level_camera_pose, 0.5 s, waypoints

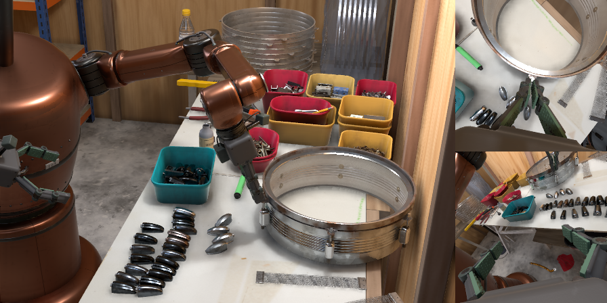R -392 792 1349, 77 48 42, 35 23 -91, 138. L 72 817 1318, 33 94 10, 31 -1 -95, 4. Camera 941, 0 47 88, 100 0 0
R402698587577548542535523409138 L518704579533594510531499405004

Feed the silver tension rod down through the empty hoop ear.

R402698587577548542536523409138 L518704580533594511530500405000
